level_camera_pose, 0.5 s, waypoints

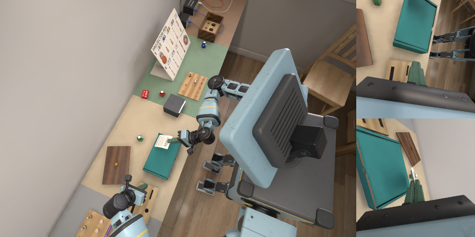R -16 909 232, -87 49 -2, -49 -85 20, 0. L -138 917 5, 38 86 34, 90 -26 -34, 0. Base. Camera 1098, 3 93 37, 100 -3 0
R496727308413549498451415520000 L465729251538586534590474466000 B500500500

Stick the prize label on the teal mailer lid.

R492727295413549497451415520000 L465729251538585535590473466000
